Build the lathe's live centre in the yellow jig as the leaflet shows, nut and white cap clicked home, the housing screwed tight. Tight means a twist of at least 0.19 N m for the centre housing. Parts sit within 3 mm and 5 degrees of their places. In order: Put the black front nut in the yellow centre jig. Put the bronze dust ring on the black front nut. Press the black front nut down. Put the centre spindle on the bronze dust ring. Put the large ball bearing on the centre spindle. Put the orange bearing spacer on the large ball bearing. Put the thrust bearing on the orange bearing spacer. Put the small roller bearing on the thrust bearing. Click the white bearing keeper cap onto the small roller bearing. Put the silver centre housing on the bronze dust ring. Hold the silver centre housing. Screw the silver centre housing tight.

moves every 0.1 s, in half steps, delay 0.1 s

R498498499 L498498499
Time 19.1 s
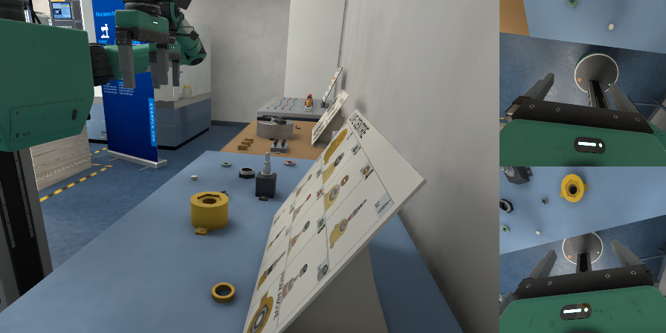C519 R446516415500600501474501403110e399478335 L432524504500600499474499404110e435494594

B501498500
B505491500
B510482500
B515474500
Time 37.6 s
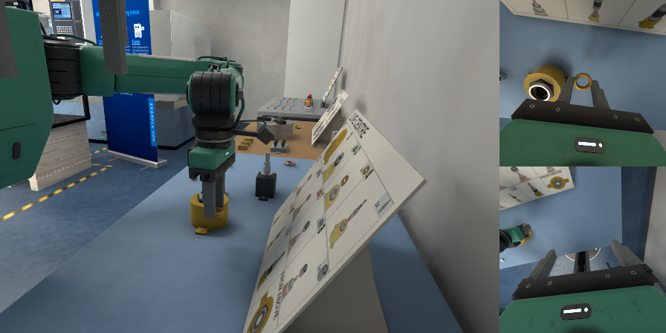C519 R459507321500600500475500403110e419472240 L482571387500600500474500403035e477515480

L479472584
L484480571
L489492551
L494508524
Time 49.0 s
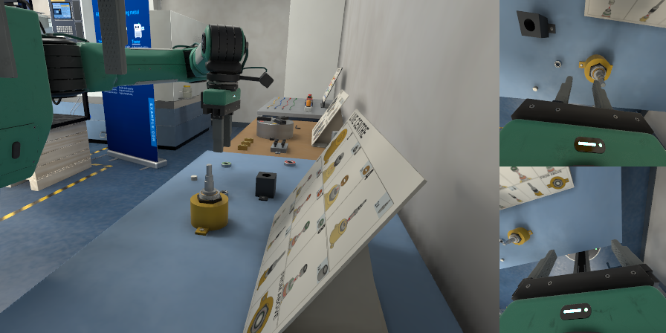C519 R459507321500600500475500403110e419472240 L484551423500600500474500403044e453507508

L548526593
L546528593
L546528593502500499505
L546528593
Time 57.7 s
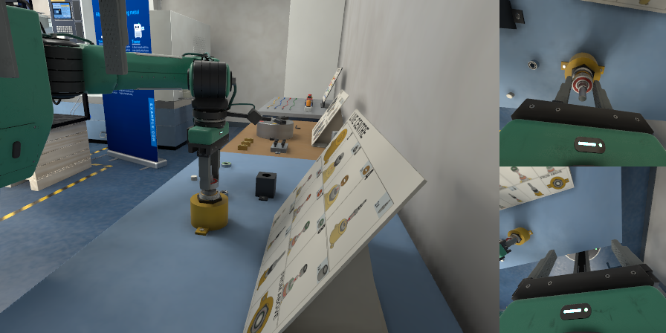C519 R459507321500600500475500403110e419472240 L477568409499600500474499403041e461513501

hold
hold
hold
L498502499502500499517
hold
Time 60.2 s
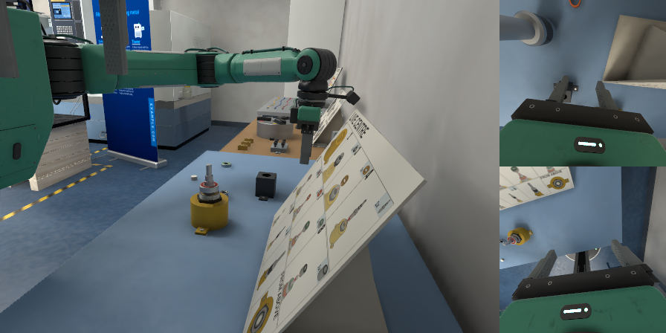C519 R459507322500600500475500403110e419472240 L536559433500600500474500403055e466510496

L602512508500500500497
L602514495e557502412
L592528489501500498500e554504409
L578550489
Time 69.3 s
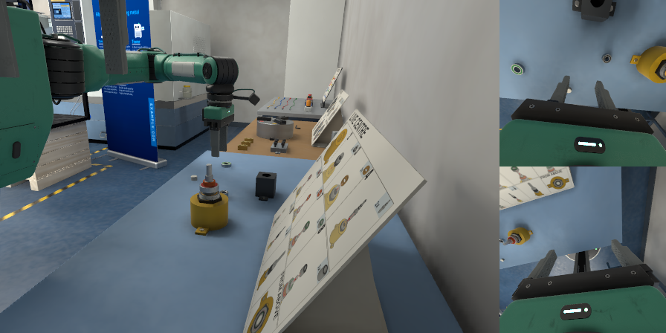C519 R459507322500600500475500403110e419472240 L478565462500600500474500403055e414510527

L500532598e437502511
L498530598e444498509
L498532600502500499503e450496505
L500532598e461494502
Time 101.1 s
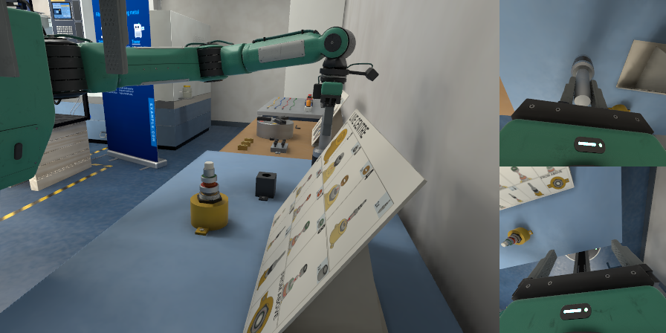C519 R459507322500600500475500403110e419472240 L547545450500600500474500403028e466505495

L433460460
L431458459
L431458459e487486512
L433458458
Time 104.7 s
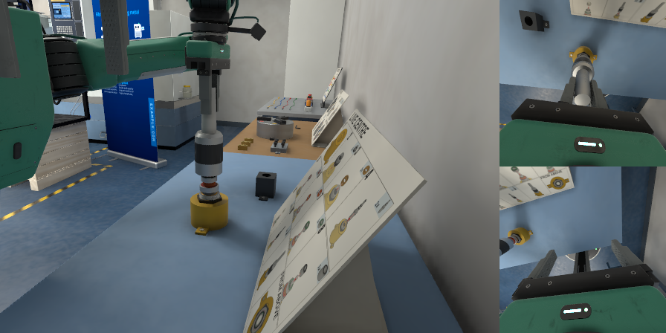C519 R459507322500600500475500403110e419472240 L477528409500600500474500403028e462496498

hold
hold
L497490497
L499492496
L497500497
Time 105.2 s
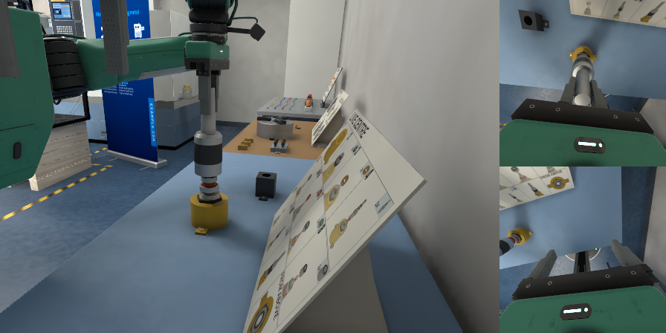C519 R459507322500600500475500403110e419472240 L477529409500600500474500403028e463496498

L495506497
L496510499
L498510499
L498510499
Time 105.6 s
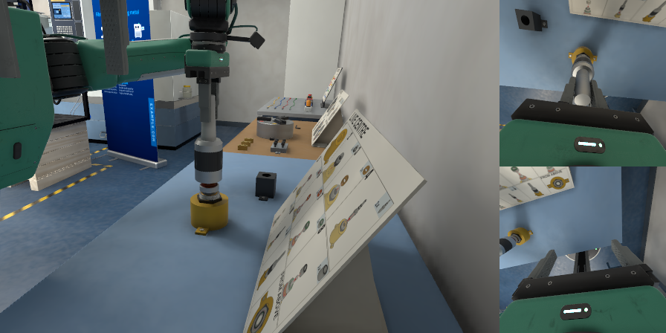C519 R459507322500600500475500403110e419472240 L477533409500600500474500403028e463498498

L496510499
L496510499
L495510497
L495510497
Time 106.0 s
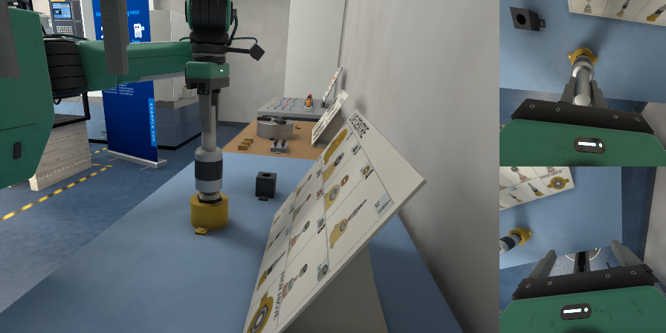C519 R459507322500600500475500403110e419472240 L477538409500600500474500403028e462500499

L496508499
L496500499
hold
hold
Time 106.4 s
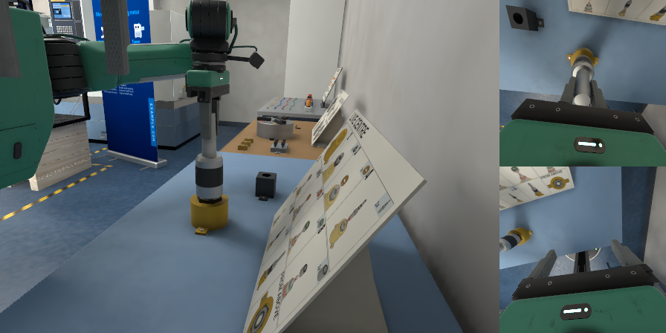C519 R459507322500600500475500403110e419472240 L477541409500600500474500403028e462502499

hold
L495492497500544500500e502500499
L495492497501590502500e503500497
L497492497501606502500e505504496
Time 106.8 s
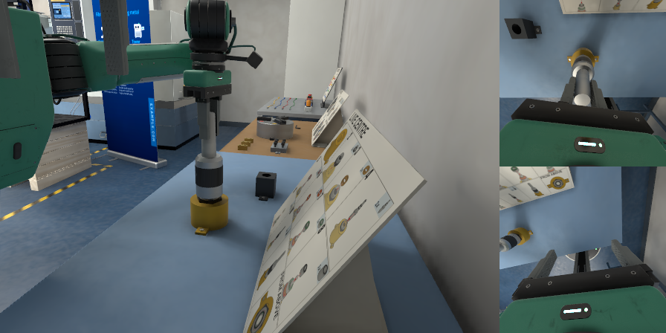C519 R459507322500600500475500403110e419472240 L477541409500600500453500412028e462502499

L495492497501606502500e505506496
L495492497499604502500e504508499
L496492499501606502500e505506495
L496492499501606502500e505506495
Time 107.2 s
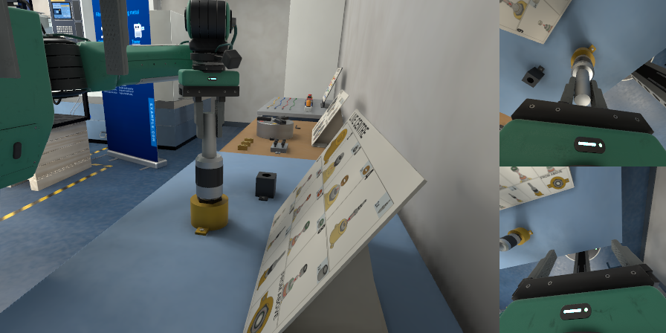C519 R459507322500600500475500403110e419472240 L477541408500600500404500472028e463503499

L498492499501606502500e505508496
L498490499501604502500e505506496
L498492499501606502500e505506496
L498492499501606502500e505508496
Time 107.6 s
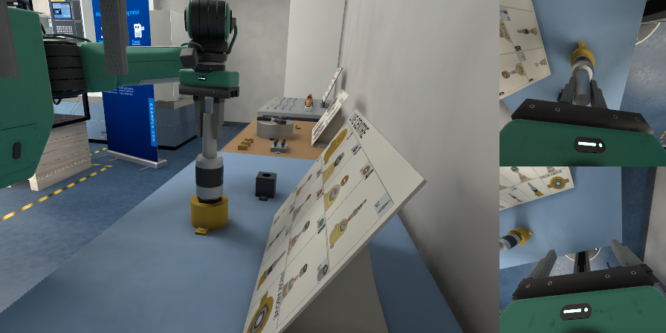C519 R459507322500600500475500403110e419472240 L477541409500600500419500559028e463505498

L498492499501606502500e505504495
L498492499501604502500
L498492499501604502500
L498492499498606501500
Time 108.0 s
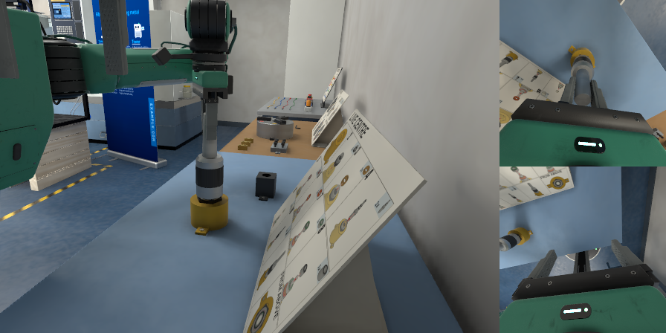C519 R459507322500600500475500403110e419472240 L477541409500600500476499597028e464507498

L498492499498606501500e502508499
L497490497500604500500e505500495
L497490497500606500500e505502495
L497490497498606501500e503508497
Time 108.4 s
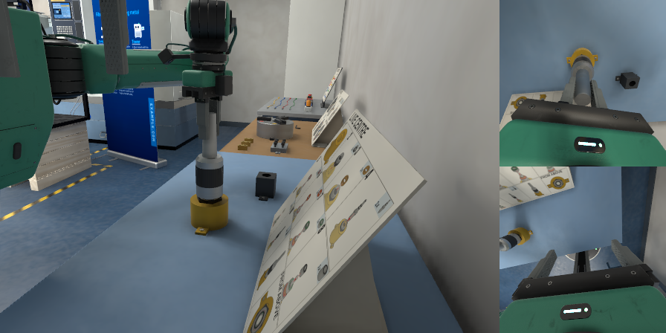C519 R459507322500600500475500403110e419472240 L477541409500600501553500585028e464508498

L497490497498598501500e503504495
L497490497500562500500
hold
hold
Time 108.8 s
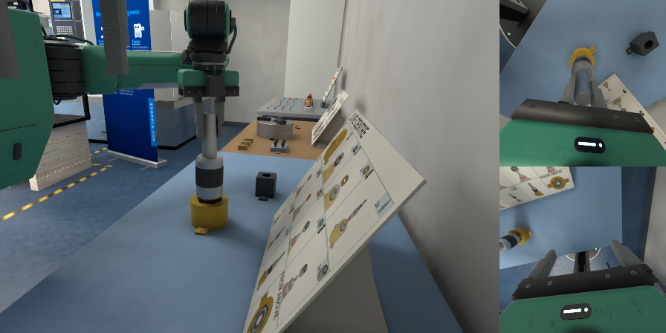C519 R459507322500600500475500403110e419472240 L477541409500600500591500542028e464509497

L497490497500500500500
L495500497500500500514
hold
L498500499
hold
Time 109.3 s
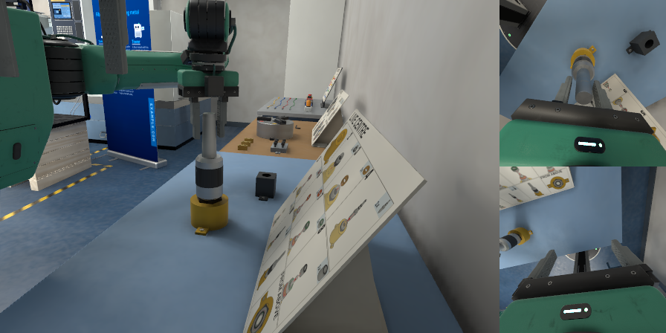C519 R459507322500600500475500403110e419472240 L477541408500600501591500542042e465510497

L498500501500498500500
L496500501500484500500
L496498501500466500500
L496498501499436498500
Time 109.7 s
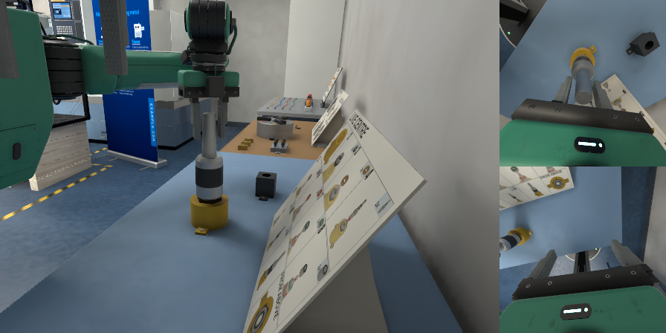C519 R459507322500600500475500403110e419472240 L477541408500600500588500547042e464510497

L498498501499406498500
L498498501499394498500e498490501
L498498499500394500500
L498498499500392500500
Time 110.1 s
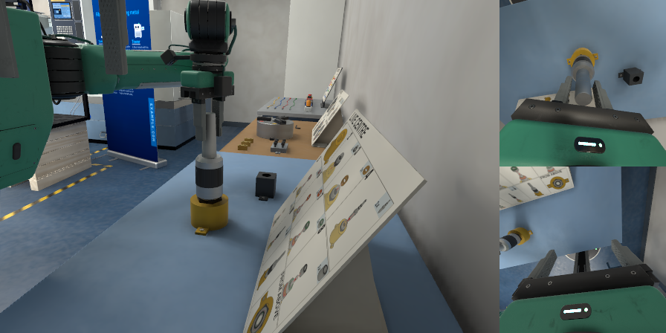C519 R459507322500600500475500403110e419472240 L477541409500600500544500590042e464509498

L498498501501392498500
L498498501501392498500e499486498
L498498499499392498500
L498496499499392498500
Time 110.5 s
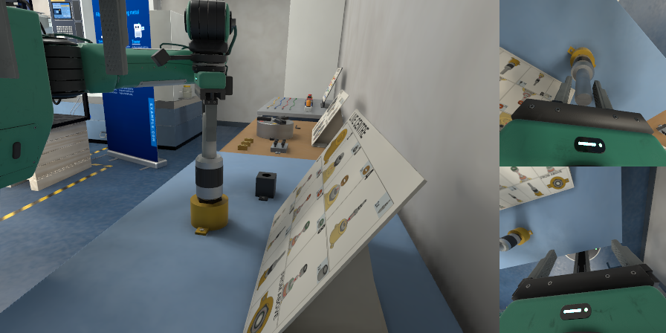C519 R459507322500600500475500403110e419472240 L477541409500600500465500594042e463507498

L496498499500392500500
L498498499500394500500
L498498501500392500500e497488503
L498498501499392498500
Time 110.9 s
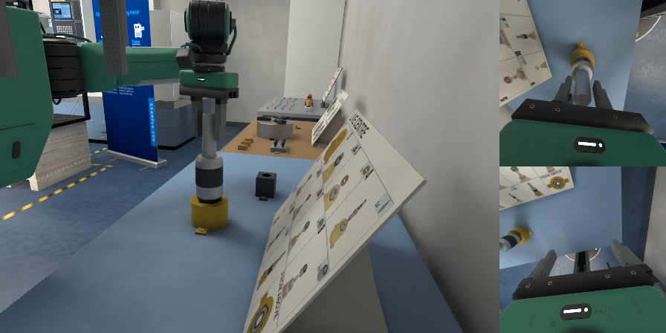C519 R459507322500600500475500403110e419472240 L477541409500600500408500539042e463506499

L498496499501394498500
L498498499500394500500
L498498499500392500500e499490502
L498498499500392500500
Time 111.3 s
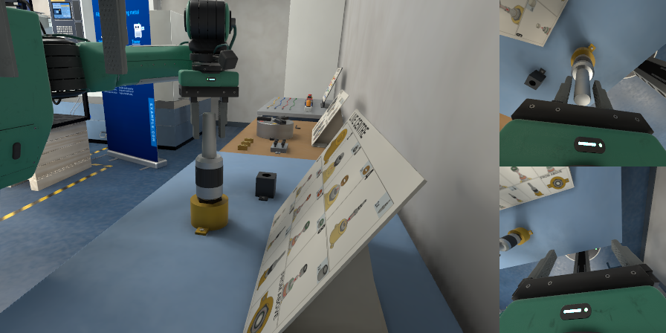C519 R459507322500600500475500403110e419472240 L477541409500600500409500460042e462504499

L496498499499392498500
L498498499499392498500
L498498501500392500500e499492498
L498498499500394500500
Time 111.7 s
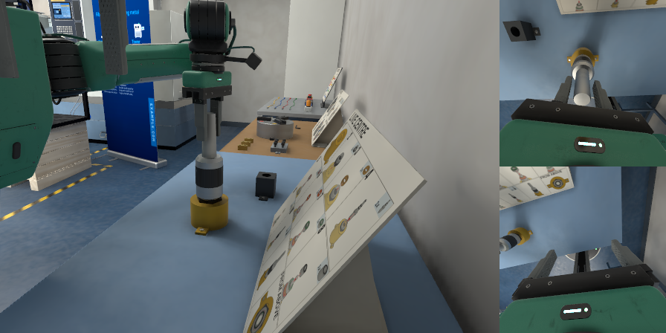C519 R459507322500600500475500403110e419472240 L477541409500600500468500405042e462502499

L498498499499392498500
L498498499501392498500e500488500
L498498501500392500500
L498498499500392500500
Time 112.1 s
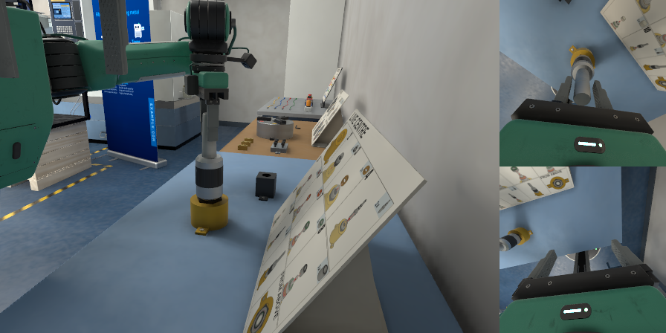C519 R459507322500600500475500403110e419472240 L477541409500600500546500411042e462500499

L498498501499400498500
L498498501499438498500
L496498499500478500500
hold
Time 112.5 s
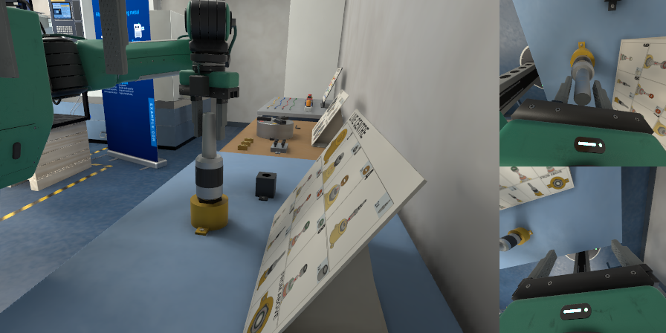C519 R459507322500600500475500403110e419472240 L477541409500600500592500460042e461499500

L498498499500500500460
L498498501500500500460
L498498501500500500471
hold
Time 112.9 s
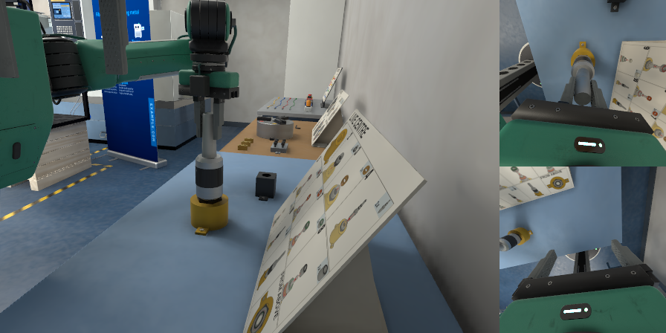C519 R459507321500600500475500403110e419472240 L477541409500600500592500462028e461499500

L498498501500508500500
L498498499500544500500e503496495
L498498499500582500500
L498498501500600500500
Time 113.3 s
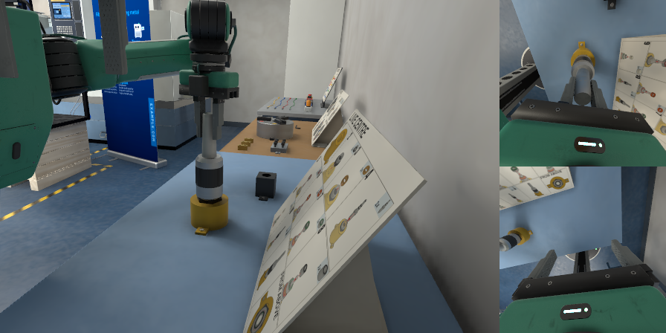C519 R459507321500600500475500403110e419472240 L477541409500600500586500449028e461499500

L498498501500604500500
L498498499500602500500
L498498499501602502500e505502495
L499498498501602502500
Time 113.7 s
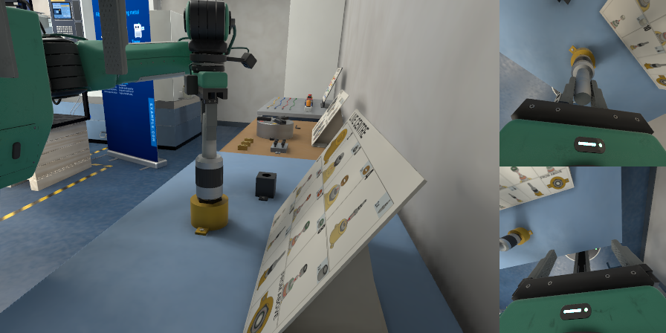C519 R459507322500600500475500403110e419472240 L477541409500600500526500404028e462501500

L499498498501602502500
L499498498500602500500
L499498498500604500500
L499498498500602500500e503506497
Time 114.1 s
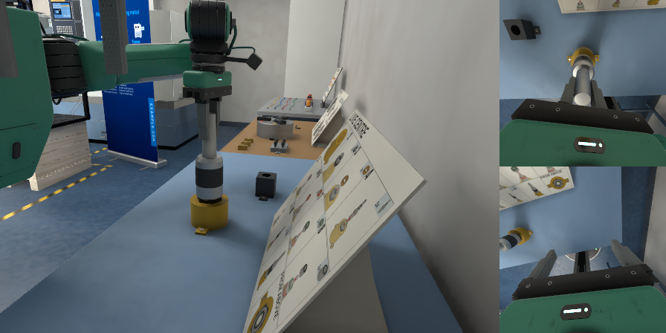C519 R459507322500600500475500403110e419472240 L477541409500600500451500413028e462502499

L497498497500602500500
L497498497499602502500
L497496497499602502500e503508497
L497496497501604502500
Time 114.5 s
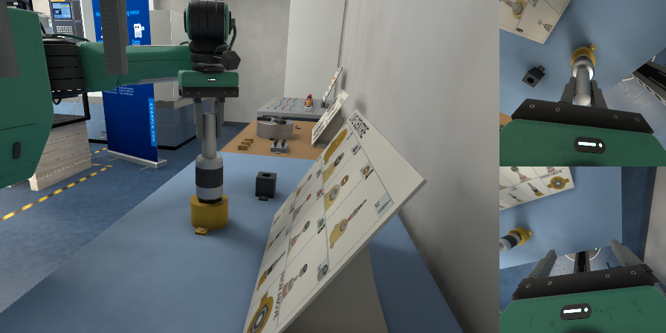C519 R459507322500600500475500403110e419472240 L477541409500600500404500473028e463504499

L497496497501604502500
L497496497499604502500e503502495
L497496497499602502500
L497496497501602502500
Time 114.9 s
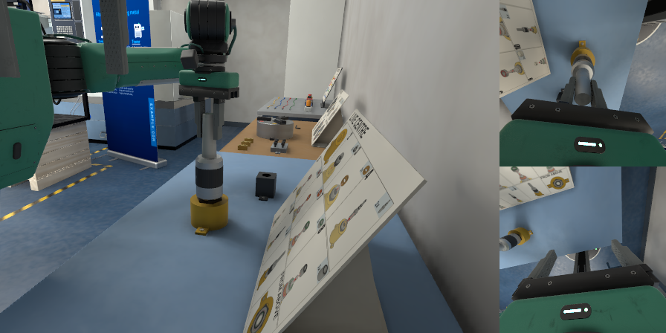C519 R459507322500600500475500403110e419472240 L477541409500600500413500549028e463505499

L495496497501602502500
L495496497501602502500
L495496497501602502500e505504495
L495496497501602502500
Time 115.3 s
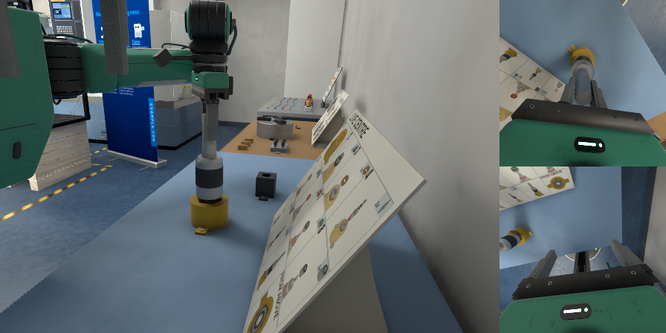C519 R459507322500600500475500403110e419472240 L477541409500600500472500596028e463508498

L495496497501604502500
L496496499501604502500
L496496499501602502500e502504499
L496496499501602502500
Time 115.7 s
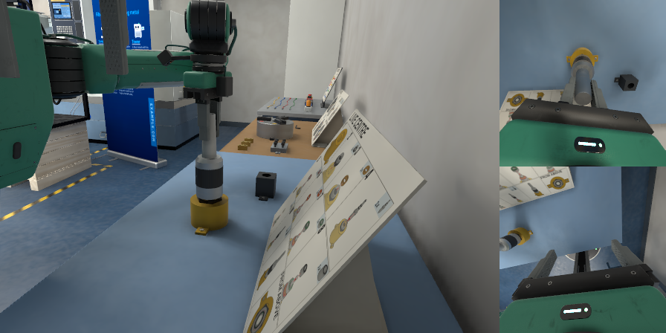C519 R459507322500600500475500403110e419472240 L477541409500600500548500588028e464509498

L496496499501596502500
L496496499501560502500
hold
hold
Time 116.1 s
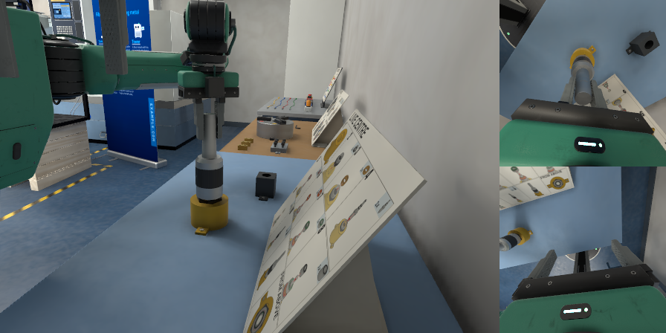C519 R459507322500600500475500403110e419472240 L477541409500600500591499541028e464510498

hold
L496496499500500500514
hold
hold
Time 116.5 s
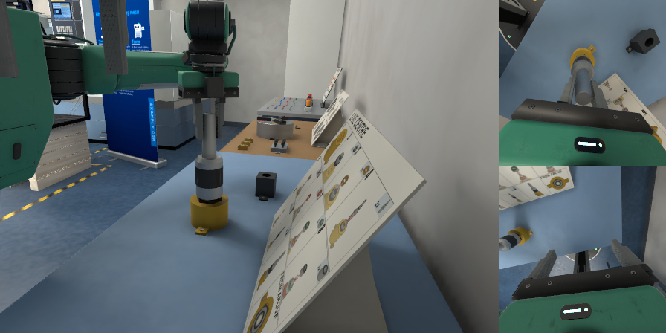C519 R459507322500600500475500403110e419472240 L477541409501600500592499540041e464510498

hold
L500498500501476502500
L498498499500436500500
L498498499499408498500e497490505
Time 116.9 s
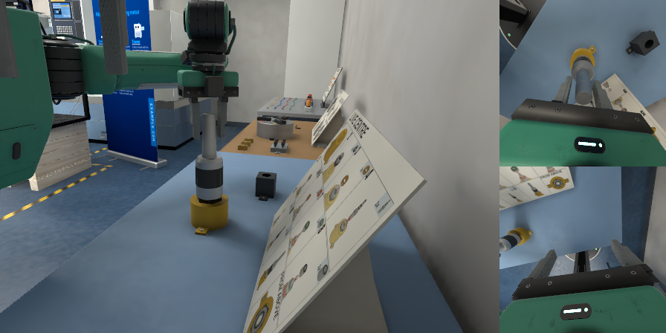C519 R459507322500600500475500403110e419472240 L477541409500600500589500546042e464510497

L498498499499398498500
L498498501499396498500
L498498501500396500500
L498498499500396500500e499490502
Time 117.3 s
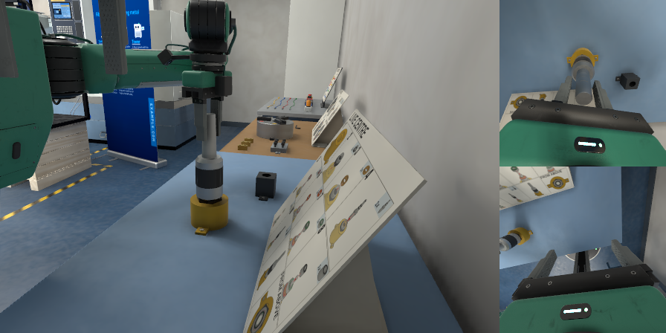C519 R459507322500600500475500403110e419472240 L477541409500600500534500594042e464508498

L498498499501396498500
L498498499501398498500
L498498499499398498500
L498498501500398500500
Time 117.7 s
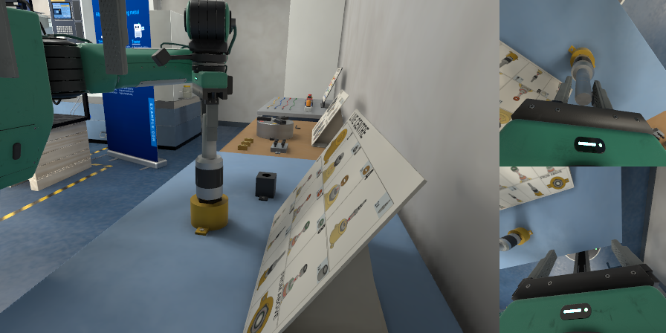C519 R459507321500600500475500403110e419472240 L477541409500600500458500591042e463507498

L498498501500398500500e499490498
L498498499499396498500
L496498499499396498500
L496498499500398500500e499488498
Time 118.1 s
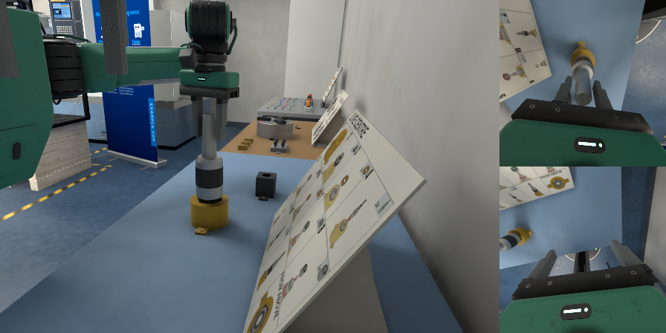C519 R459507322500600500475500403110e419472240 L477541409500600500406500535042e463505499

L498498499500398500500
L498498499500396500500
L498498501500396500500
L498498501501398498500
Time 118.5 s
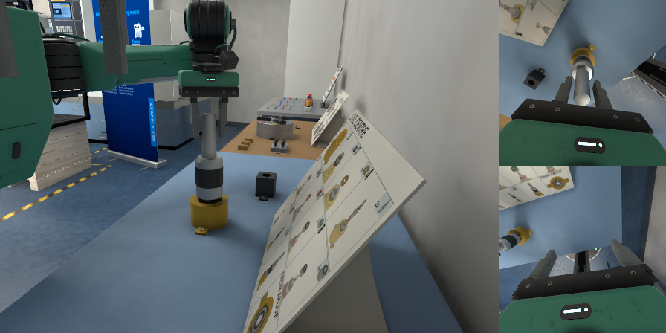C519 R459507322500600500475500403110e419472240 L477541409500600500409500458042e462503499

L498498499501398498500e501490498
L498498499500398500500
L498498499500396500500
L498498501499396498500
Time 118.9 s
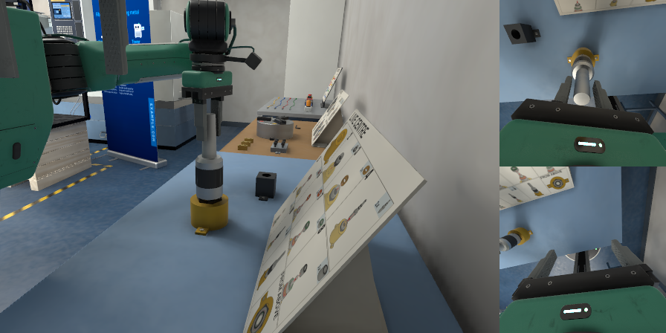C519 R459507321500600500475500403110e419472240 L477541409500600500464500407042e462502499

L498498501499398498500e498486499
L498498499499398498500
L498498499499396498500
L498498499500398500500
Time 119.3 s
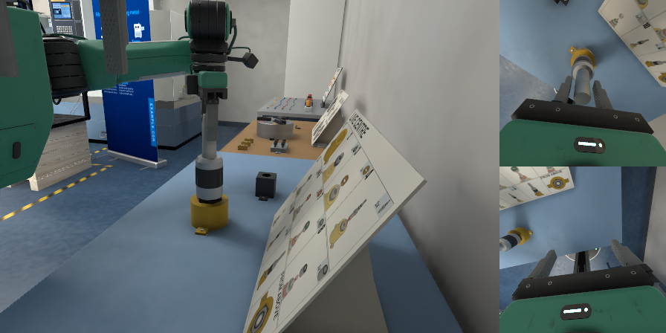C519 R459507322500600500475500403110e419472240 L477541409500600500541500409042e462500499

L498498499500398500500
L498498499499420498500
L498498501499462498500e497492503
hold
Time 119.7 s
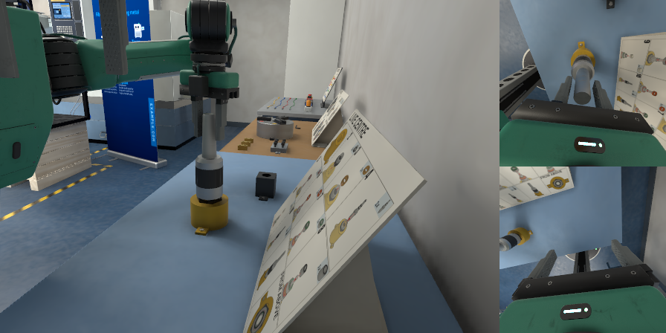C519 R459507322500600500475500403110e419472240 L477541409500600500591500458042e461499499

hold
L498498499500502500460
L498498499500500500460
L498498499500500500466
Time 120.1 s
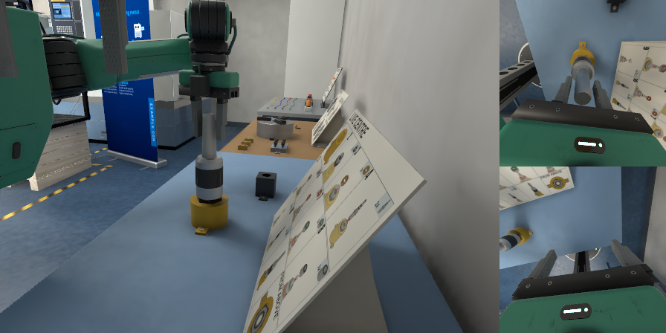C519 R459507322500600500475500403110e419472240 L477541409500600500592500461034e461498500

L498498499
L498498499500524500500
L498498499500564500500
L498498499500592500500
